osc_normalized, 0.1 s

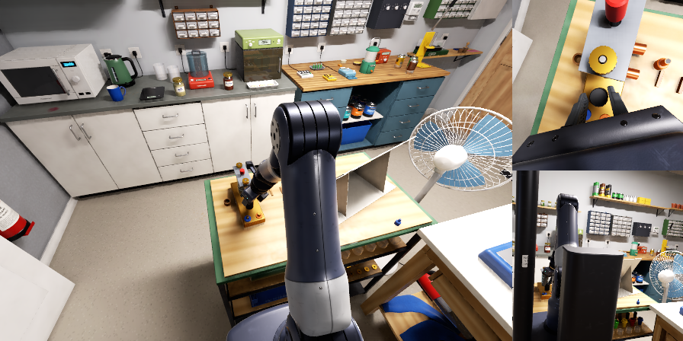R 560 20 95, 34 23 -91, 55 -84 0, 38. Base. Camera 22 132 759, 71 -19 -68, -25 -97 0

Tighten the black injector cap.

[-0.001, 0.000, -0.001, -0.050, 0.075, 0.001, 0.30, 0.000, 0.000, 0.000]
